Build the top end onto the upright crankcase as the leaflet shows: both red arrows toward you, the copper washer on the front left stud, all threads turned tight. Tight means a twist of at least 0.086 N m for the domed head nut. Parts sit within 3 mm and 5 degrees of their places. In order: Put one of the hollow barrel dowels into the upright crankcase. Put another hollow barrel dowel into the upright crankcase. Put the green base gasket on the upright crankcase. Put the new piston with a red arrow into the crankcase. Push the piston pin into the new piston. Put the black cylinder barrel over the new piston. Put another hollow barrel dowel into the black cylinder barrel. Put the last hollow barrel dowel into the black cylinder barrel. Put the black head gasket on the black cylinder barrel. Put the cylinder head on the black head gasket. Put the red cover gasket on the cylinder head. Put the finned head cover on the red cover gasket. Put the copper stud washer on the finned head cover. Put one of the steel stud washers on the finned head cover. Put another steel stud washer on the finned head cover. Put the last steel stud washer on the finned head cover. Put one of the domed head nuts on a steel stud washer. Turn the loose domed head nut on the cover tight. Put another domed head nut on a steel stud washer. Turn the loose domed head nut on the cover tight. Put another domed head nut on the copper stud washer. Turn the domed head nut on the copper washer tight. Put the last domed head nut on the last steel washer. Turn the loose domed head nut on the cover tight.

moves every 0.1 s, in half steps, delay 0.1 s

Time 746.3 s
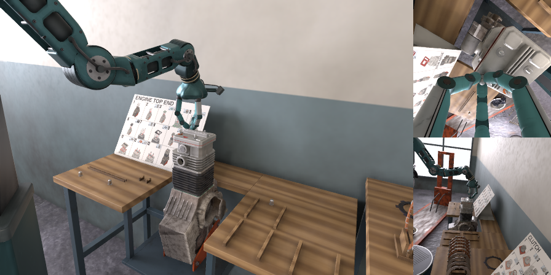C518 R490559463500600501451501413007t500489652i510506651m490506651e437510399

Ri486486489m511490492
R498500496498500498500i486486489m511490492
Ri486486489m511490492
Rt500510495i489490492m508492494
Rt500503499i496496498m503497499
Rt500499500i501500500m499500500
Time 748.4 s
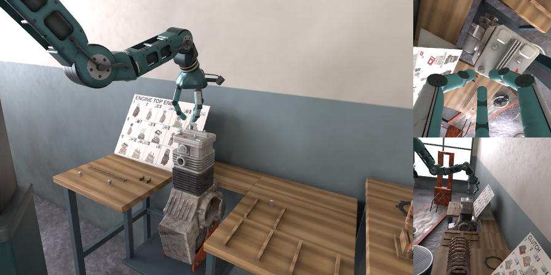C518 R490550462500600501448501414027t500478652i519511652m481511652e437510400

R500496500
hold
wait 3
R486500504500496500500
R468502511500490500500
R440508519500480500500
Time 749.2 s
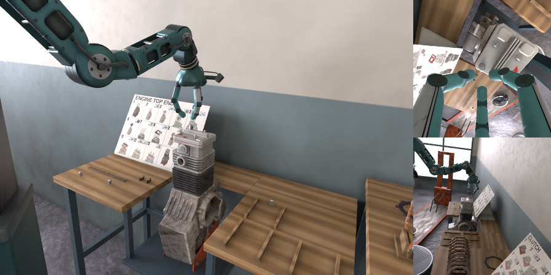C518 R488549463500600500450500413027t500478652i519511652m481511652e437509400

R419518526500472500500
R403536526500466500500
R395552524500464500500
R394568518500464500500
R398578514500466500500
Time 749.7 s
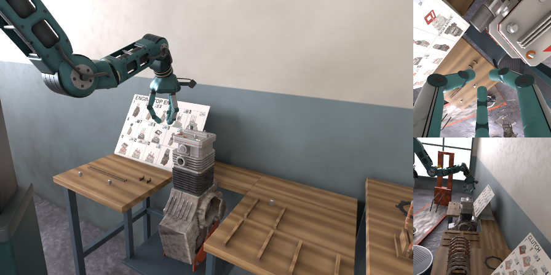C518 R465558469501600500475500403027t500478652i519511652m481511652e427515398

R402584508500468502500
R404586504500466502500
R406586500500466500500
R408588496500468500500
R410592490502468502500
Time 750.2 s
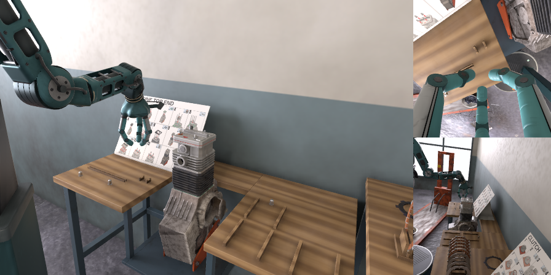C518 R440580470501600500505499400027t500478652i519511652m481511652e415521393

R412592488502468502500
R422584486502472500500
R432574484500476500500
R452554485500482502500
R470534491500488502500
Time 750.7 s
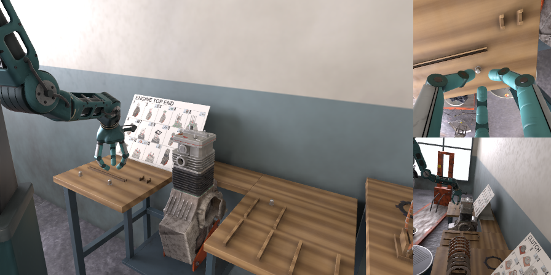C518 R419602466501600500530499405027t500478652i519511652m481511652e408523389

R486516496
hold
hold
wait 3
R502500502
hold
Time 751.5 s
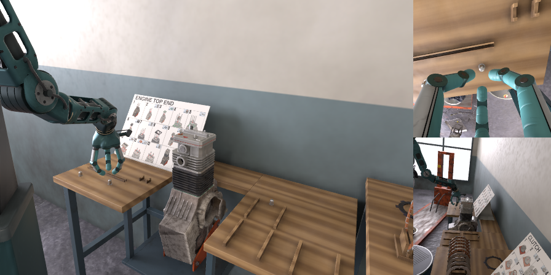C518 R417605466500600500534500406027t500478652i519511652m481511652e408523389

hold
hold
R498508500
R498520500
R498532500502498500500
R500540500
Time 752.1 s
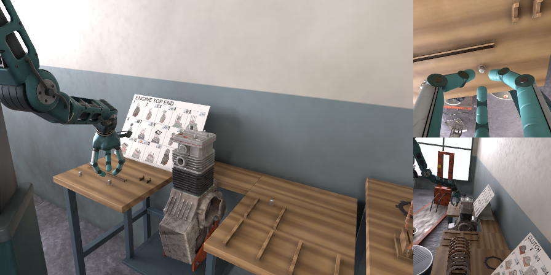C518 R417607466500600500534500406027t500478652i519511652m481511652e408523391

R500538500
R500530500
R500522500500500498500
R500514500
hold
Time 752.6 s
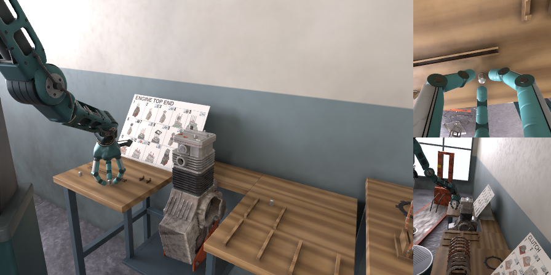C518 R417615466500600500534500406027t500478652i519511652m481511652e409520396

hold
hold
Rt500502500i498499500m502499500
Rt500504500i497498500m504498500
Rt500504500i496498500
Rt500504500i496498500m504498500
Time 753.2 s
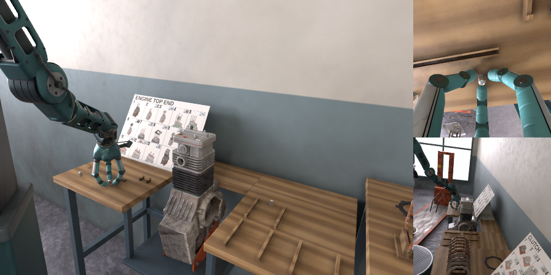C518 R417616466501600501534500406022t500481652i517510652m483510652e410520397

Rt500504500i496498500m504498500
Rt500504500i496498500m504498500
Rt500504500i496498500m504498500
Rt500504500i496498500m504498500
Rt500505500i496498500m504498500
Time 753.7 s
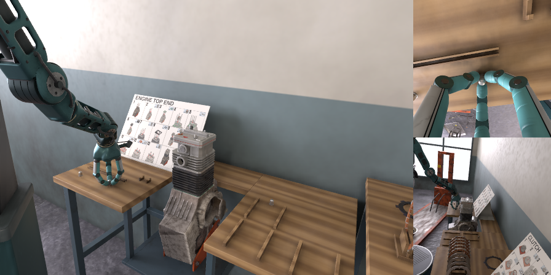C518 R417616466501600501534500406011t500486652i512507653m488507653e410520397

Rt500502499i496498498m504498498
Rt500505497i492496495m508496495
Rt500508495i489494493m511494493
hold
R500500500
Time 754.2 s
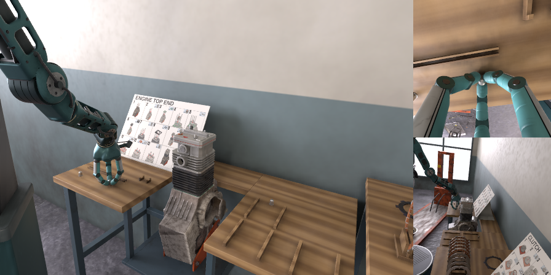C518 R417616466501600500534500406008t500488652i510506652m490506652e410520397

Rt500507496
R500498500
R500492500
R500484500
R498474502
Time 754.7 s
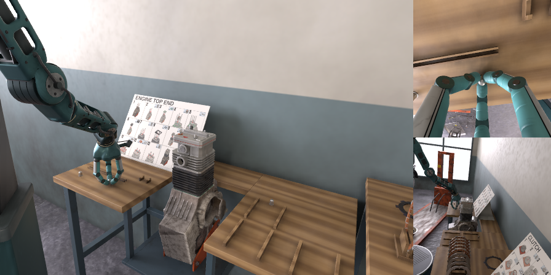C518 R417615466501600500535500406007t500488652i510506652m490506652e409520396

R498464500
R500456500
R500462498
R502474498
R500488498
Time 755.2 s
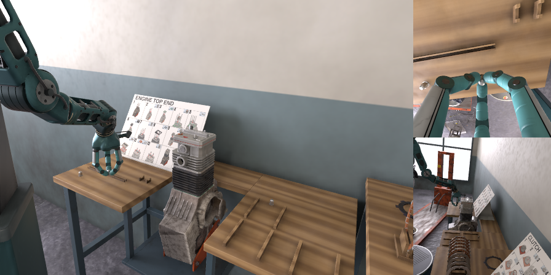C518 R417606466501600501534500406007t500488652i510506652m490506652e408523390

hold
hold
hold
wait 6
B505500504
B517500516
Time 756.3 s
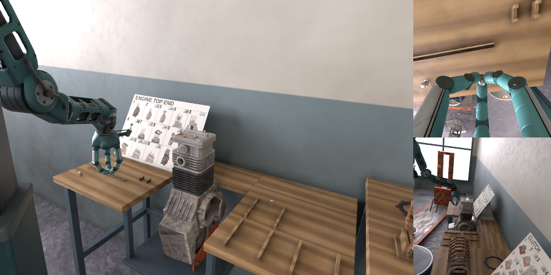C518 R417605466501600500534500406007t500488652i510506652m490506652e408524389

R500500502 B533501532
R496504508 B544502544
B544502544
B535501533
B519500517
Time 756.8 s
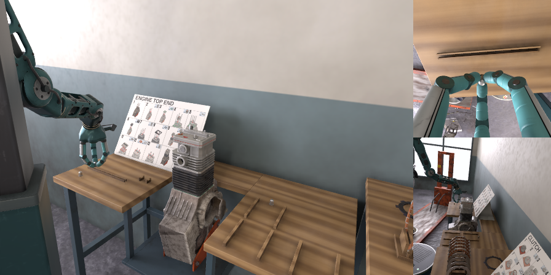C518 R396605482500600500545500411007t500488652i510506652m490506652e396523404

hold
R510490486
R508492490
hold
hold
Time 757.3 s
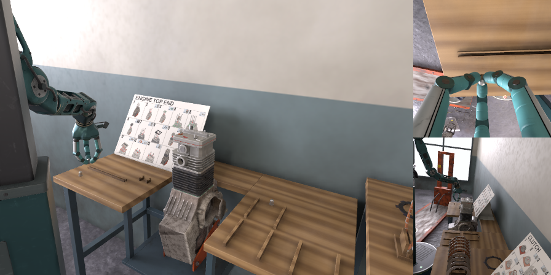C518 R391604484500600501547501412007t500488652i510506652m490506652e392523408

hold
hold
hold
R514492502504494496500
R528488511506488488500
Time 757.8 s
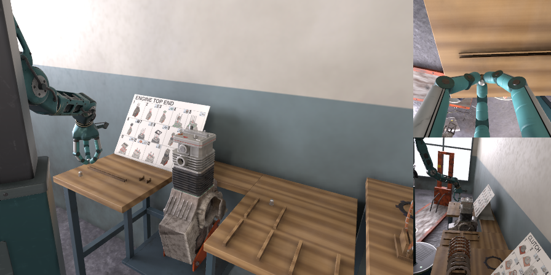C518 R391605485501600501547500412007t500488652i510506652m490506652e392523408

R549480527509478476500
R567470534513468466500
R583458540517460460500
R591448542517456454500
R591440546517454452500
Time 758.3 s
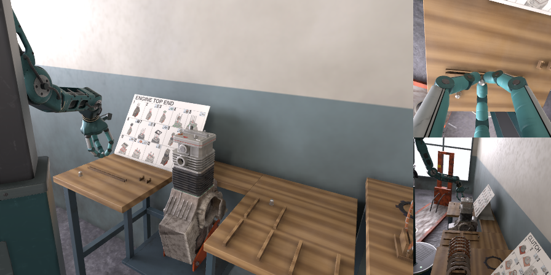C518 R405598492522597513565495425007t500488652i510506652m490506652e394523409

R587438546515454452500
R583436546513454450500
R577432546511456450500
R571430542511456450500
R569428540509454450500
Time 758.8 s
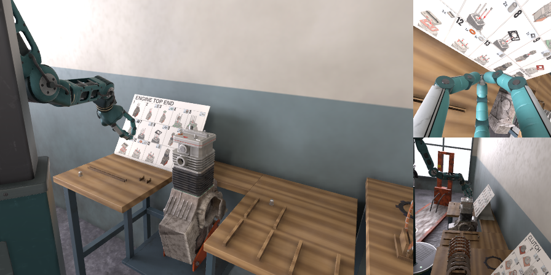C518 R428581505550577540584470454007t500488652i510506652m490506652e398522411

R563426537507454450500
R557426537505454450500
R551428535503454448500
R547430531503454448500
R541432527501454450500
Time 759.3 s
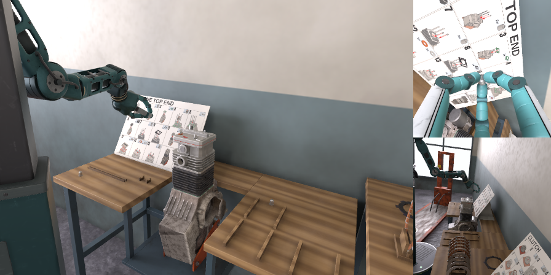C518 R444562516556549567575435485007t500488652i510506652m490506652e402520413

R537434523499454450500
R532438519497456448500
R528446513495456448500
R524450511493454450500
R522454507491454450500
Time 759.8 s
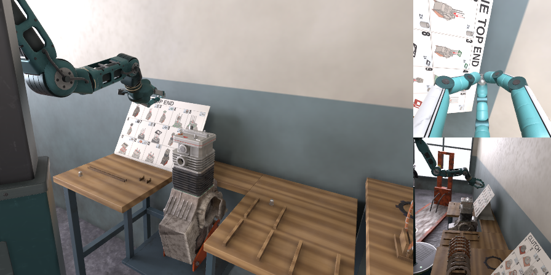C518 R453545522541527587538408511007t500488652i510506652m490506652e407518415

R520460502489454450500
R518466496487454450500
R518472490487456452500
R520478484485456452500
R520484480481454452500
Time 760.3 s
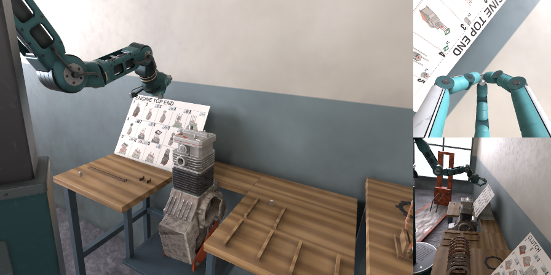C518 R458535522514524596488404526007t500488652i510506652m490506652e414516416

R521490474479454452500
R523494467479456452500
R525500459477456455500
R529504453475454455500
R533506449473456457500
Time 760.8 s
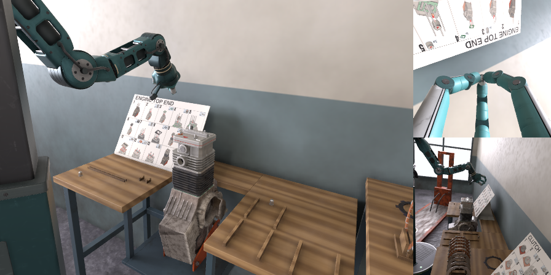C518 R463533514489542590440425527007t500488652i510506652m490506652e420513417

R537512443469456457500
R541514437467456459500
R546518431467456459500
R550524425465456461500
R554528419463456463500
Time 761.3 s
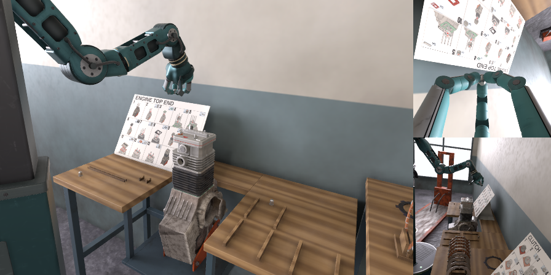C518 R473537498478570568409460511007t500488652i510506652m490506652e427510416

R556530415461458463500
R560534409459458465500
R564536405459458467500
R566534404457458469500
R564534407457460471500t500506497i490493494m509494494
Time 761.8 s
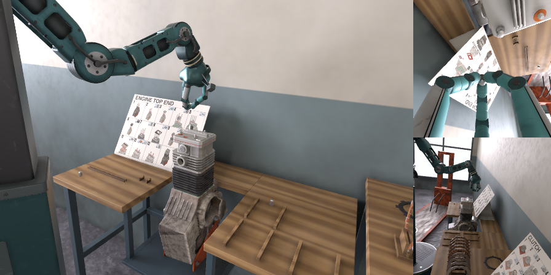C518 R489546475485594531402490482007t500488652i510506652m490506652e432509413

R554530421463468475500
R541528439474476483500
R523522463484486490500
R510516484492494494500
R502508496498498498500i491493494m509494495
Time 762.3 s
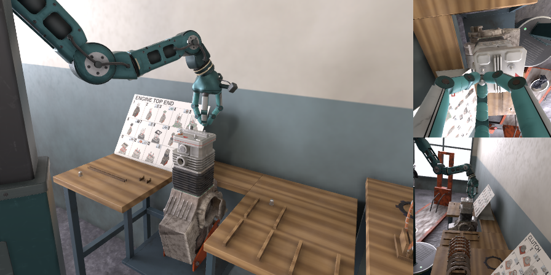C518 R502553456499600502409499459007t500488652i510506652m490506651e434509410

Ri491493494m509494495
R500498500500500500500i491493494m509494495
Ri491493494m509493495
Ri491493494m509493495
R498502502i491493494m509493495
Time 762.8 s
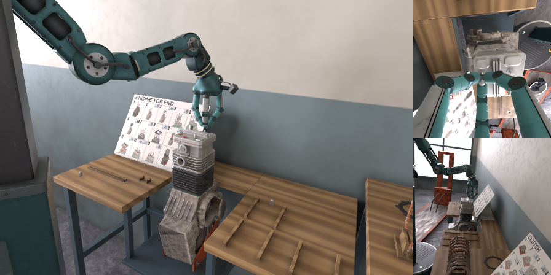C518 R502554455500600500409500458007t500488652i510506652m490506652e434509410

R498506504i491493494m509493494
R496510504i491493494m509493494
R496512504500498498500i491493494m509493494
R498514502i491493494m509493495
R498512500i491493494m508493495
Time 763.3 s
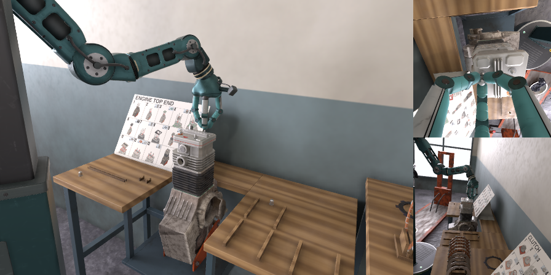C518 R502556456500600500409500458007t500488652i510506652m490506652e433510410

R500508500i491493494m508493495
R500506500i491493494m509493494
Ri491493494m509493494
Ri491493494m509493494
Ri491493495m508493495
